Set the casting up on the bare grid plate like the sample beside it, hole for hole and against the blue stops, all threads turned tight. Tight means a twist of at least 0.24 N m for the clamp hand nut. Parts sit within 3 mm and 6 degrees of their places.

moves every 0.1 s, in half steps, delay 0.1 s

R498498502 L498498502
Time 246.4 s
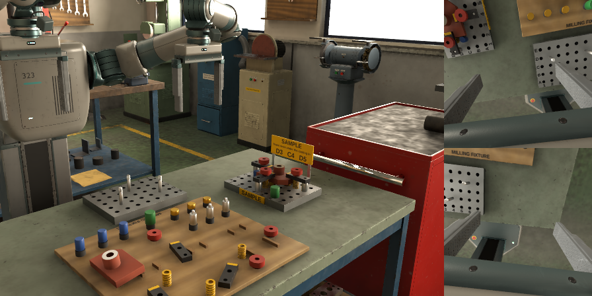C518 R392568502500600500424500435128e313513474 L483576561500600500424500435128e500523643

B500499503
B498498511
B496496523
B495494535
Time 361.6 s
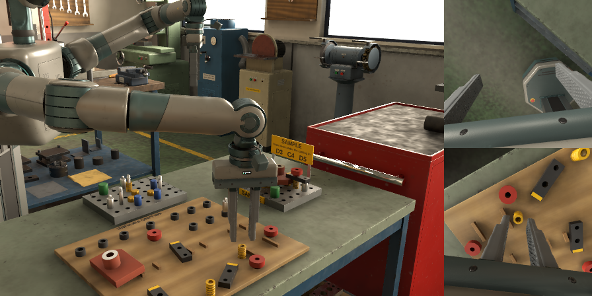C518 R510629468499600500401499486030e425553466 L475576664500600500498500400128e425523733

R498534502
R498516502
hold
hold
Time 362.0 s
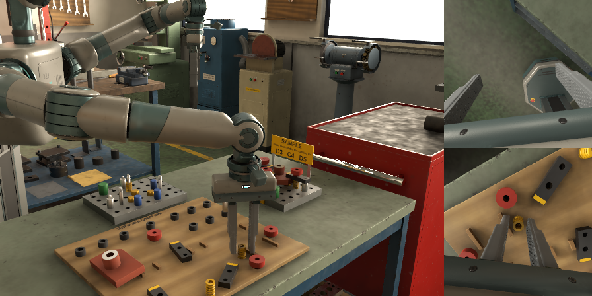C518 R510635468500600500401500487030e425557465 L475576664500600500498500400128e425523733

R498498500500500500479
hold
hold
hold
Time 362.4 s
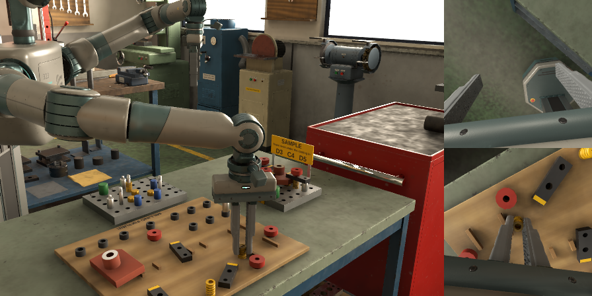C518 R510635468500600500401500487016e425557465 L475576664500600500498500400128e425523733

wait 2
R496482502
R496464502
R498436502
R494414506
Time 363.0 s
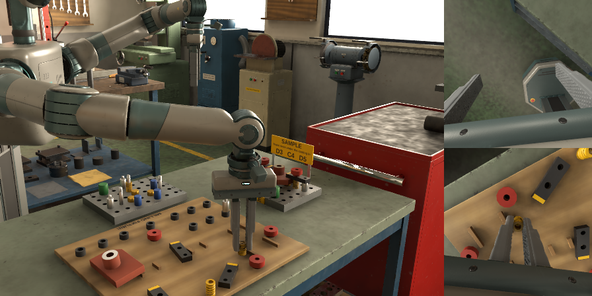C518 R510632468500600500401500487016e424556465 L475576664500600500498500400128e425523733

R483402525500498500500
R466402547
R447422574500496502500e471458481
R434444593e469466479
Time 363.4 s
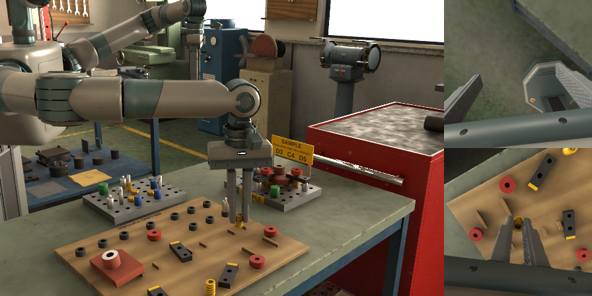C518 R507616473501600500401501486016e422549463 L475576664500600500498500400128e425523733

R426468605500496502500
R425482609
R425490611
R423496611502498502500
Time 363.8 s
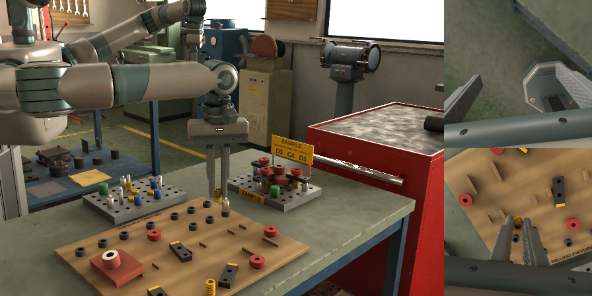C518 R495611490501600499401500484016e416544459 L475576664500600500498500400128e425523733

R423498611502496502500
R423498611e502490504
R425498611502496502500e510490510
R423500611e517486515
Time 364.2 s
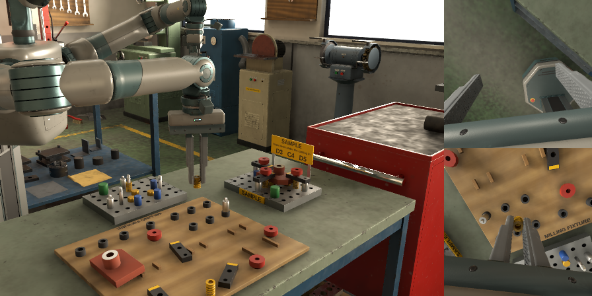C518 R482610509501600499402500482016e414543458 L475576664500600500498500400128e425523732

R423500613502496502500
R423502613
R425502613502496502500
R425504609
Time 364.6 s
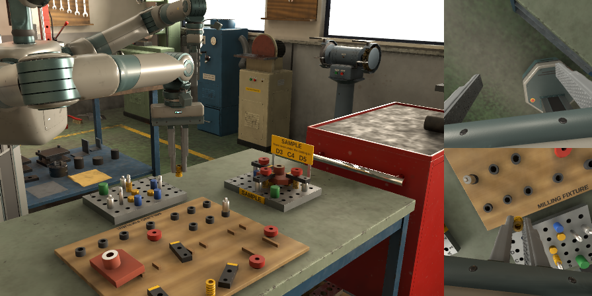C518 R469611528500600499402500480016e416541460 L475576664500600500498500400128e426523732

R426510607502496500500e544486544
R432516599
R449526572
R470532541
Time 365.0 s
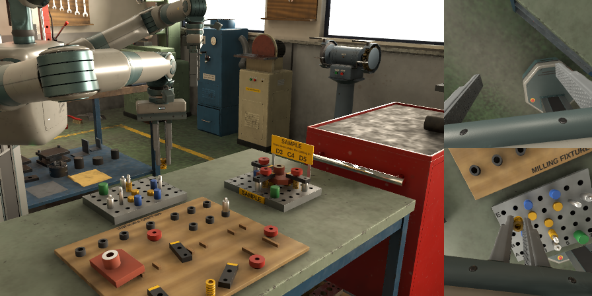C518 R457613546501600499402501478016e423538467 L475576664500600500498500400128e426523732

R487530517
R494522504
hold
hold
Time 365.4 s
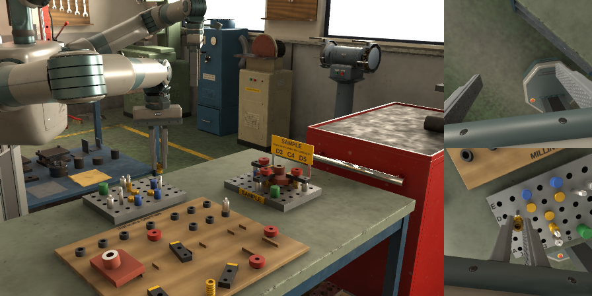C518 R455618550500600500402500478016e427540470 L475576664500600500498500400128e426523732

hold
R498502500
R500504500
R500510500
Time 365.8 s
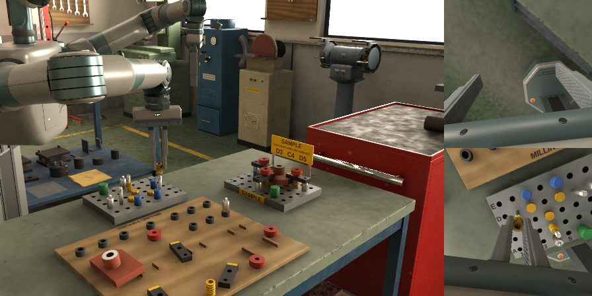C518 R455618550500600500402500478016e427541470 L475576665500600500498500400128e425523732

R498514500
R498518500
R498520500500498500500
R498520500
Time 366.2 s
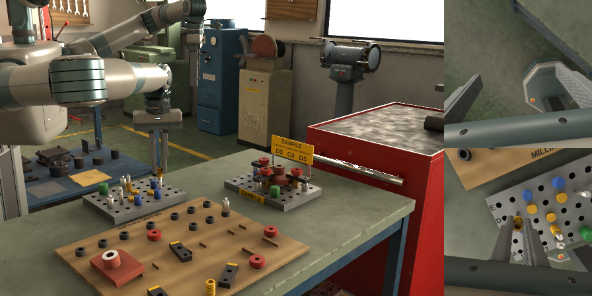C518 R455621550500600500402500478016e427542470 L475576664500600500498500400128e425523732

R498518500
hold
hold
R498500500
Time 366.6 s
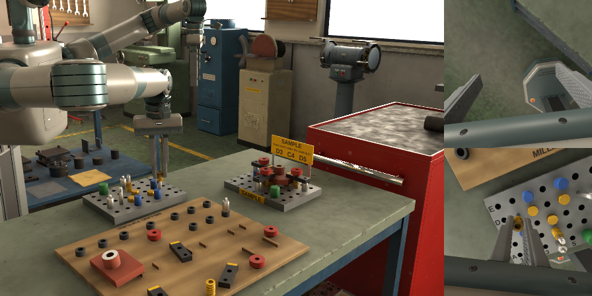C518 R455624550500600500403500478016e428544470 L475576664500600500498500400128e425523732

hold
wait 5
R498512498
R498526498
R498538498
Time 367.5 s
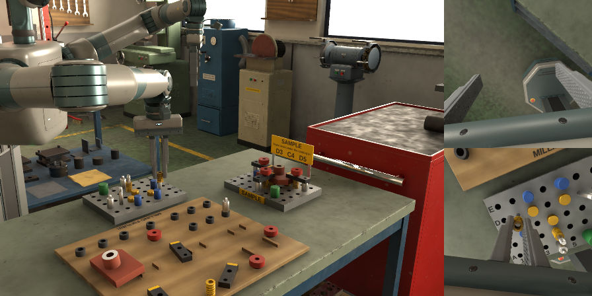C518 R455625550500600500403500478016e428545470 L475576664500600500498500400128e425523732

R498538500
R498532500e506514504
R498522500500500500510
R498510500500500500507
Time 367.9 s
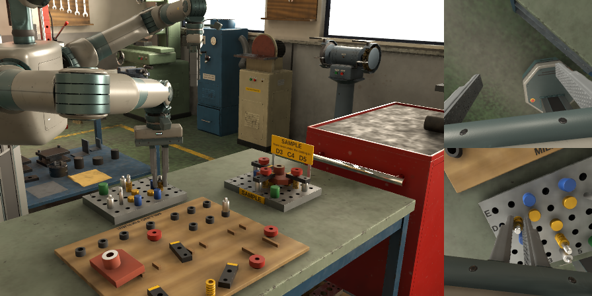C518 R455632550500600500403500478016e429548470 L475576664500600500498500400128e425523732

hold
hold
R498496500
R498478500
R498456498500500500503
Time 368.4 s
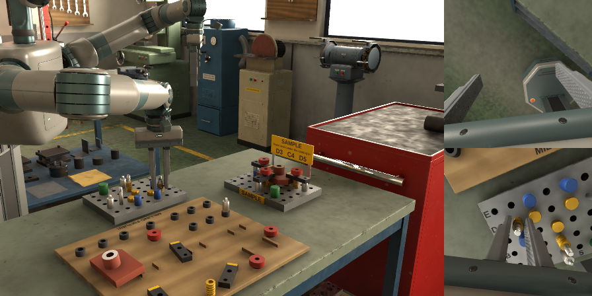C518 R455633550500600500403500478023e429548470 L475576664500600500498500400128e426523733

R497426484
R495410466500498500503
R489418430
R484442399500496500504e417484431
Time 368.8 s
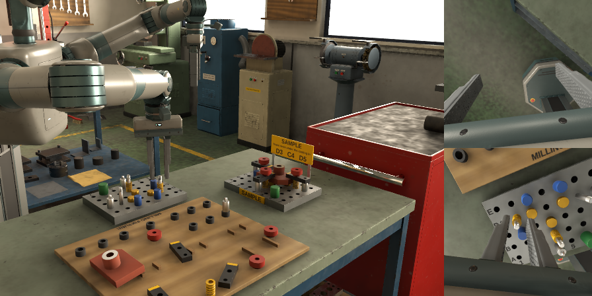C518 R455622547500600500403500478029e426544468 L475576665500600500498500400128e426523733

R481468377500496500500e401500420
R480482367500494500504
R480490367498494500500
R480496365498494500503
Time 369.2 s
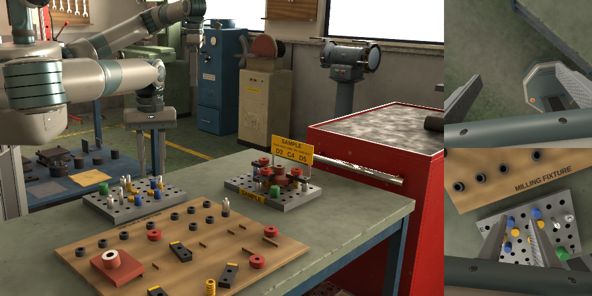C518 R453614528500600501403500475037e409542455 L475576664500600500498500400128e425523733

R480498367
R480500367498496500504
R480498367498496500500
R480498367498494500500e409524468
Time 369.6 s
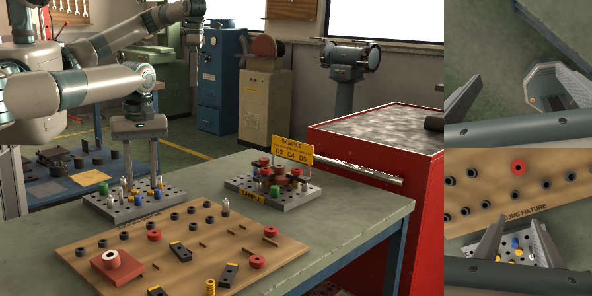C518 R449614505500600501404500472044e390548443 L475576664500600500498500400128e426523733

R480498367e413522474
R482500367498494500500e417522477
R482504367
R482508369498494500500
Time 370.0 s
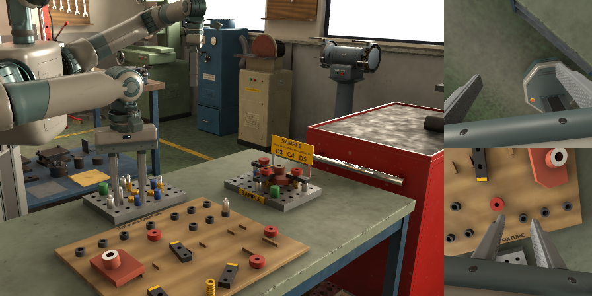C518 R446614481500600501405500469044e373553438 L475576664500600500498500400128e426523732

R483518373
R481528383498496500500
R486538414498496500500
R492540450
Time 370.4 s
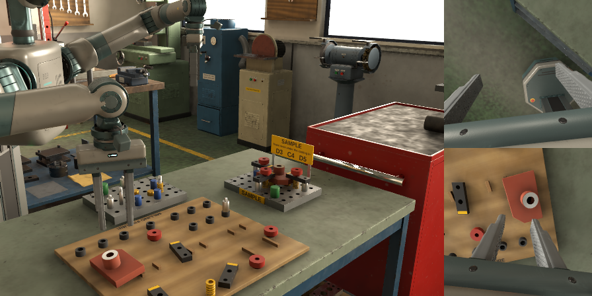C518 R444617458500600501406500466044e361557436 L475576664500600500498500400128e426523732

R497530480
hold
hold
hold
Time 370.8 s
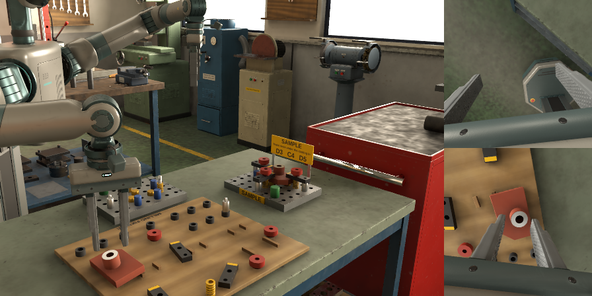C518 R443623452500600500406500465044e359559436 L475576664500600500498500400128e426523732

hold
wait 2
R498496504
hold
hold
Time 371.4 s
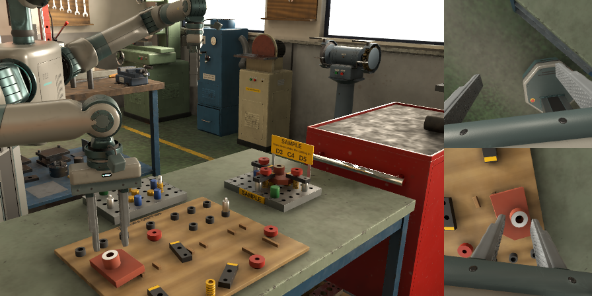C518 R443623452500600500406500465044e359559436 L475576664500600500498500400128e426523732

hold
R496500502508500492500
R496504500515502483500
R492512496517502481500
R492520496513502485500
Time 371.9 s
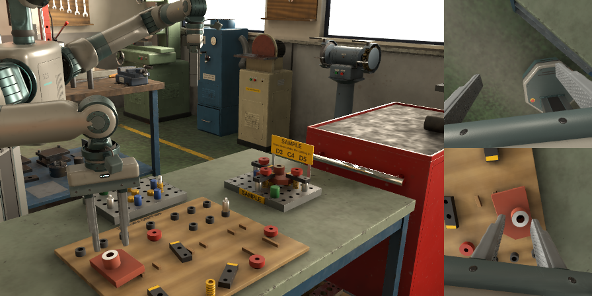C518 R443624452504600504406505465044e356560435 L475576664500600500498500400128e426523732

R496532500
R500540504
R502538506
R502528506
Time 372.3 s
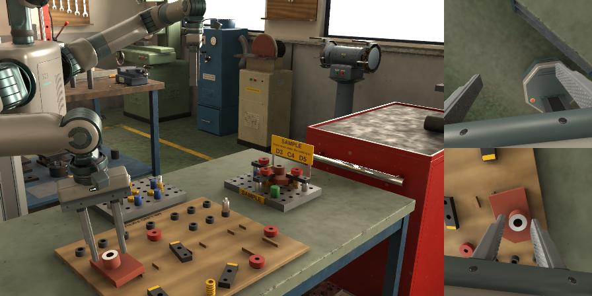C518 R442629452510599510407512467044e351561435 L475576664500600500498500400128e426523732

R500516504
hold
hold
R498496502500500500479
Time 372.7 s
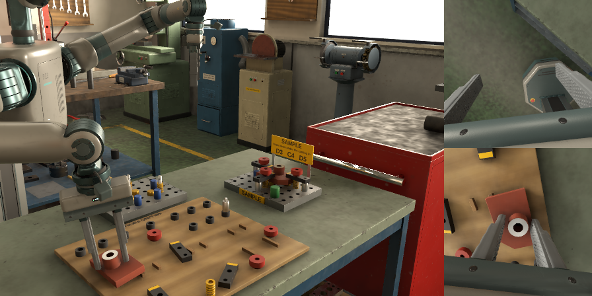C518 R443633452510599510407513467044e351562435 L475576664500600500498500400128e426523732

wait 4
R498496502500500500490
hold
hold
R496482500
R496462498
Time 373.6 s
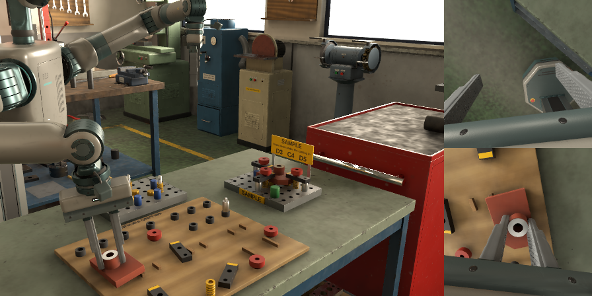C518 R443633452510599510407513467031e351562435 L475576664500600500498500400128e426523732

R494432496500496500500
R492410498500490498500
R489398516498478498500
R490404536494466496500
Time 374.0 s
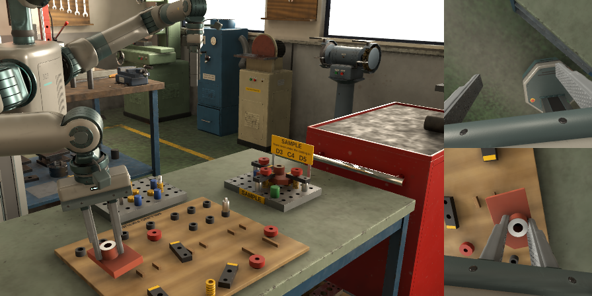C518 R442625451509599510407512465031e351561435 L475576664500600500498500400128e425523732

R493422564494458496500
R495442582494454498500
R498460594494454498500
R500472598494454498500
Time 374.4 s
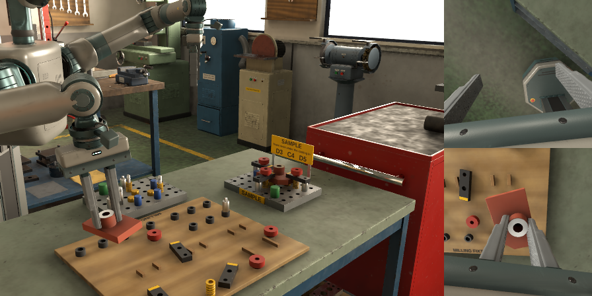C518 R440612460508599508418511444031e353559435 L475576664500600500498500400128e425523732

R500480600494454498500
R498486600496454500500e554480508
R498488600496454500500e556476508
R498490600496454500500e562474509
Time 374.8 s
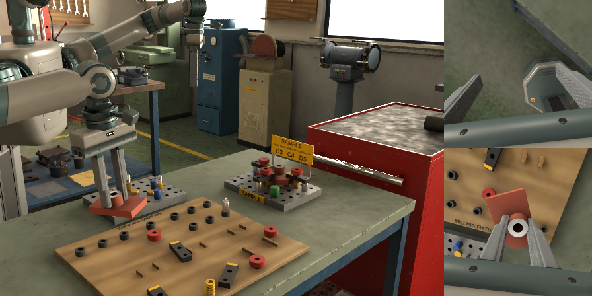C518 R441609476506600506436509423031e361557436 L475576664500600500498500400128e426523732

R500492602496454498500e567468513
R498492602496454500500
R498492600496454500500
R498492600496454500500
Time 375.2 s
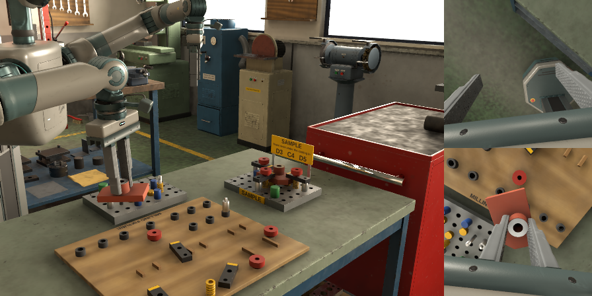C518 R441609494505600505460506409031e372552438 L475576664500600500498500400128e426523732

R500492600496454500500
R500492600496454502500
R500492600496454502500
R500494600498454502500e594466546
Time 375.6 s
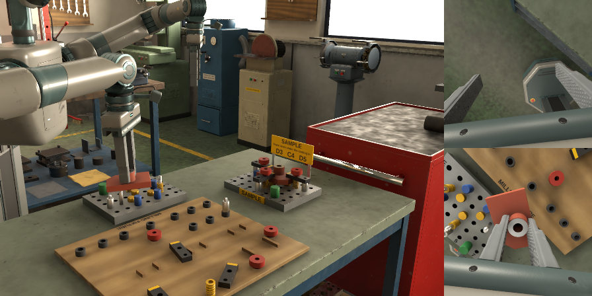C518 R441609511503600503487503401031e387547442 L475576664500600500498500400128e426523732

R498496600498454502500
R498498600498454502500
R498504598498454502500
R500510588498458502500
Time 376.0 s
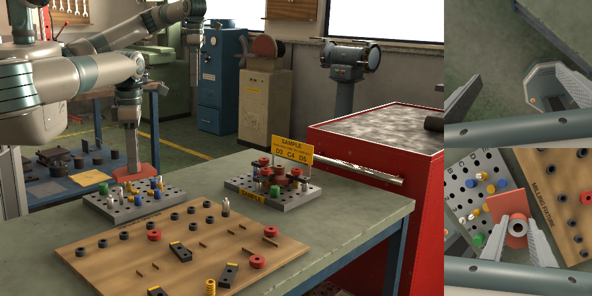C518 R442610528501600501515501401031e403542451 L475576664500600500498500400128e426523732

R499520560498472500500
R497524530500486500500e533508525
R496518508e510506508
Re502504502
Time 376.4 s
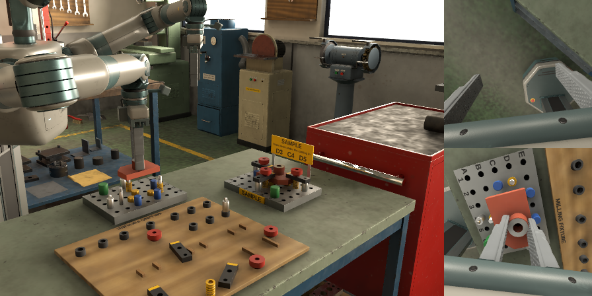C518 R442614540500600500534500406031e416541459 L475576665500600500498500400128e425523732

hold
hold
hold
R498498500
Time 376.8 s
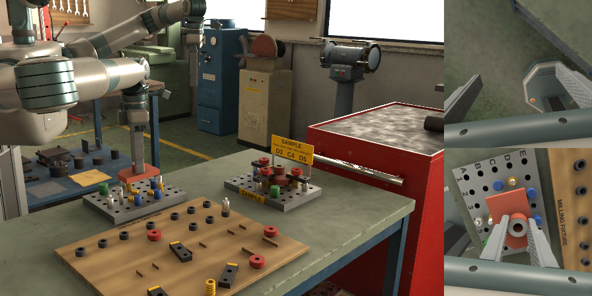C518 R442615540500600500534500406031e416542459 L475576664500600500498500400128e425523732

R498506500502502498500
R498518500
R498526500
R496532500
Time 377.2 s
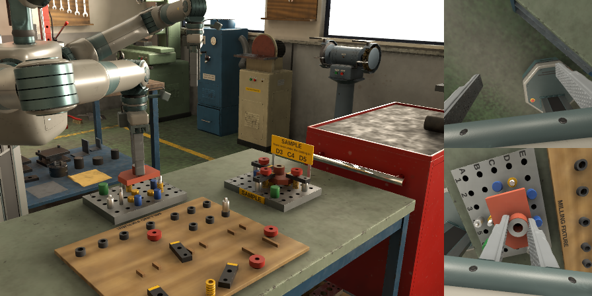C518 R442617540501600501534500406031e415543459 L475576664500600500498500400128e425523732

R498534500e508520506
R496530502e508518506
R498524502e506512504
R496516502e504510502
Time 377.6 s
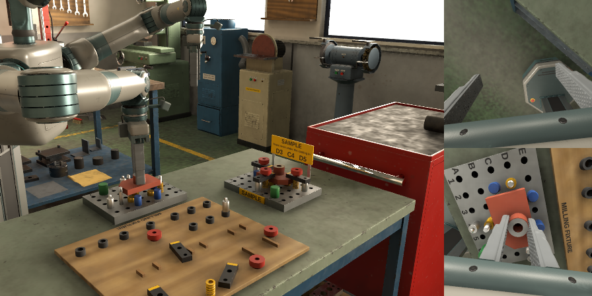C518 R442624540501600500533500406031e416547459 L475576664500600500498500400128e425523732

R498508500e502504502
R500504500e504502506
R504500500
R506496502
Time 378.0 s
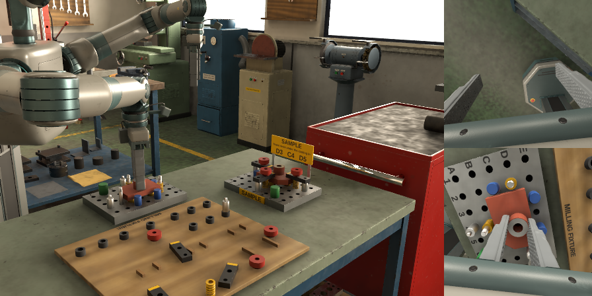C518 R442628540501600501534500406031e417548459 L475576664500600500498500400128e425523733

R506494502
hold
hold
hold
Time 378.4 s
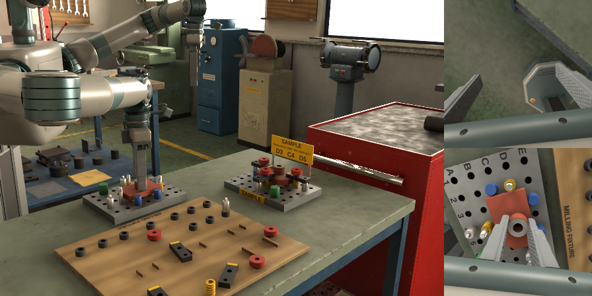C518 R443628540500600500534500406031e417548460 L475576664500600500498500400128e425523732

R502500502500500498511
hold
hold
hold
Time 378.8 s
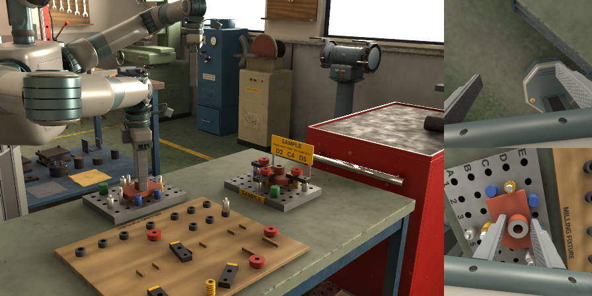C518 R444628540501600500534500406042e418548460 L475576664500600500498500400128e425523732

R496496498
R496478498
R500458494500502500500
R511438472500510500497
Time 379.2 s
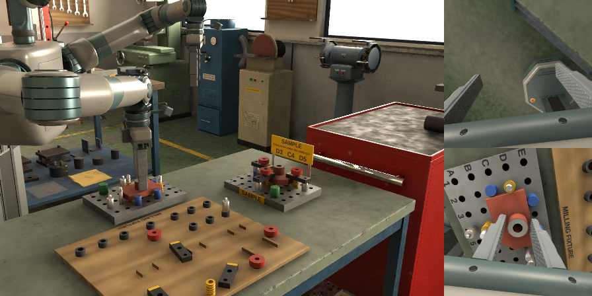C518 R443626540501600500534500406042e417548460 L475576664500600500498500400128e426523732

R524430443500518500500
R538442412500524500500
R545460392500528500500e432494457
R551480380500528502500
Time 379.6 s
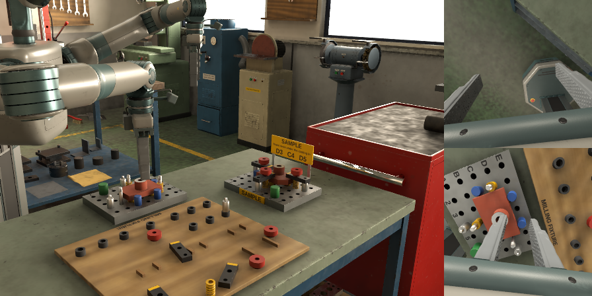C518 R448616530501600500524500403039e410545455 L475576665500600500498500400128e425523732

R555488378500528500496
R557494377500528500500
R557496377498528498500
R555498378498528500500
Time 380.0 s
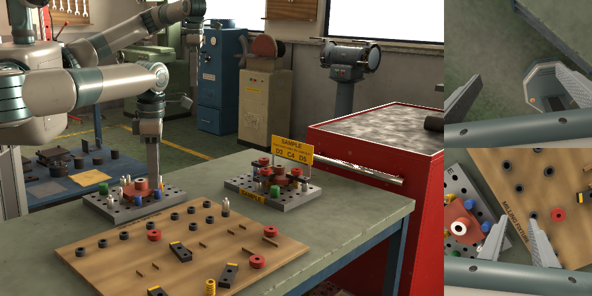C518 R458614508500600501507501400035e399546448 L475576664500600500498500400128e425523732

R555500376498528500497e478504489
R555500376498528500500
R557498377498528498500
R557498377496528498500
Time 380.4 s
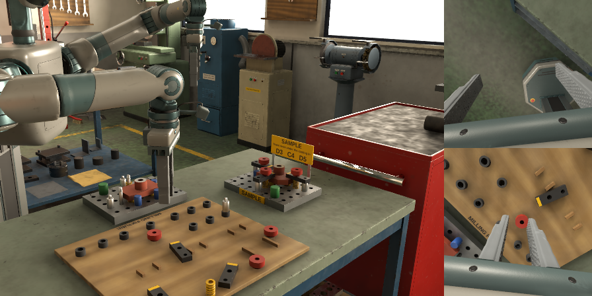C518 R468614487499600501490501401032e393548445 L475576664500600500498500400128e425523732

R557498377498528498500
R557500377498528498500
R557500379498528500500
R557502379496528500500e545496522
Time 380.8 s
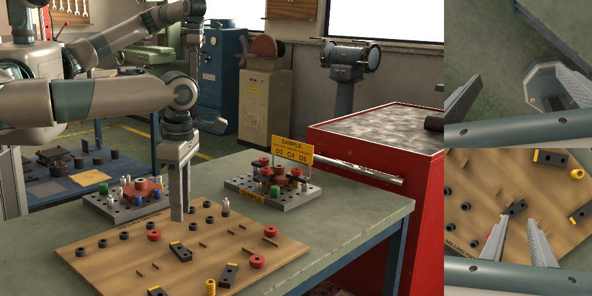C518 R478614465500600502473502404032e394549445 L475576664500600500498500400128e426523732

R557506379496528500500e553496528
R555516384496528498500e555504530
R549528392496526498500e561512533
R537540422496522498500e553516530
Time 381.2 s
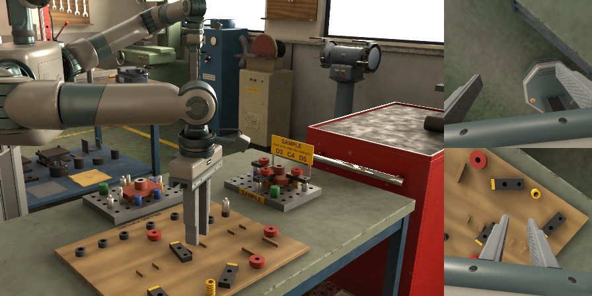C518 R488616444499600501457501410032e401549449 L475576664500600500498500400128e425523732

R524544455496514498500
R511530484498508498500
R504514496
hold
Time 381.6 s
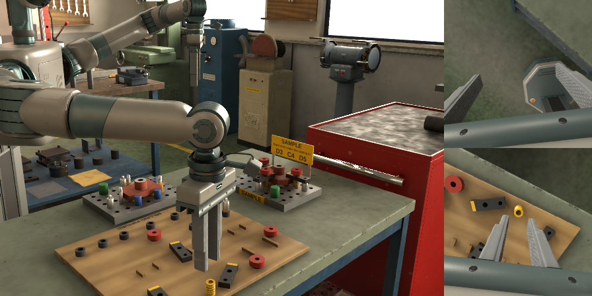C518 R492623435500600501449501414032e408552452 L475576664500600500498500400128e425523732

R498498502
hold
R498500502
R498514502
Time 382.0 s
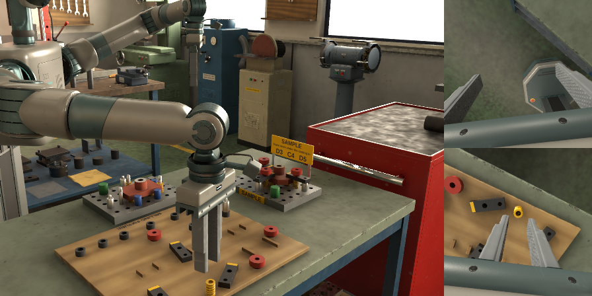C518 R492623435500600500449500414032e408552452 L475576664500600500498500400128e425523732

R498530502
R498548502
R498554502
R498548504
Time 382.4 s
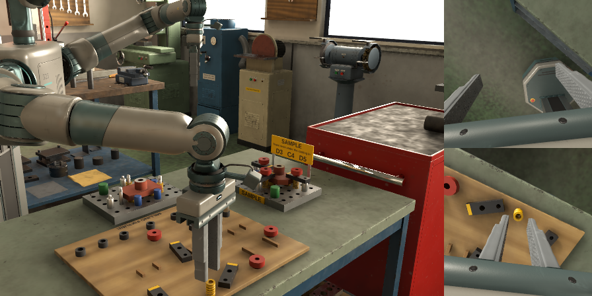C518 R492629435500600500449500414032e408554452 L475576664500600500498500400128e425523732

R498534504
R498518502
hold
hold
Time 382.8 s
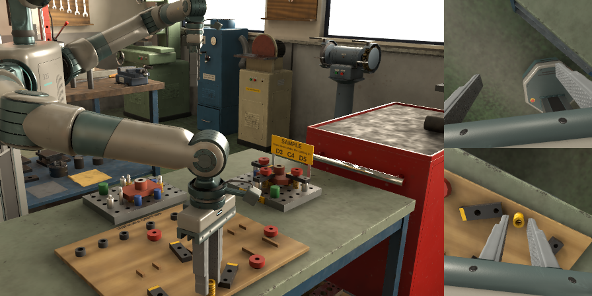C518 R492635435500600500449500414032e408557452 L475576664500600500498500400128e425523732

R498496502500500500477
hold
hold
hold
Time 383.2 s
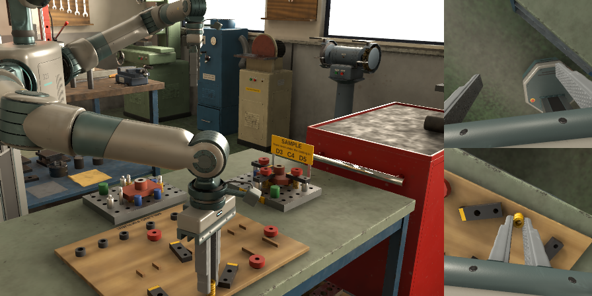C518 R492636435500600501449500414017e409557453 L475576664500600500498500400128e425523732

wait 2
R498482502
R498464502
R496434502498498500500
R494412508498494500500
R481400527500484500500
